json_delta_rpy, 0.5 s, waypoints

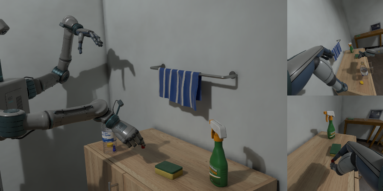R 731 -105 97, 45 40 -80, 66 -75 0, 0, tips 15 38 122, 16 59 122, 7 32 72, -8 28 65, -17 31 56. L 415 281 476, 22 -41 -89, -92 21 -32, 93, tips 15 10 122, 21 -103 119, 4 -105 123, -13 -106 119, -28 -102 98. Camera 946 -1312 561, -16 97 -21, 99 15 -5

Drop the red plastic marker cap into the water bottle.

{"right": {"position": {"x": -76.9, "y": 35.4, "z": 85.0}, "rotation": {"roll": -0.5, "pitch": 0.5, "yaw": 5.5}, "thumb": {"thumb_x": 1.4, "thumb_y": 13.3, "thumb_z": -5.3}, "index": {"index_x": 2.0, "index_y": -12.5, "index_z": -3.8}, "middle": {"middle_x": 0.0, "middle_y": -0.1, "middle_z": -0.3}, "ring": {"ring_x": -0.1, "ring_y": 0.0, "ring_z": -1.6}, "little": {"little_x": 0.5, "little_y": -0.4, "little_z": 0.8}}, "left": {"position": {"x": 0.3, "y": -0.2, "z": 0.3}}}
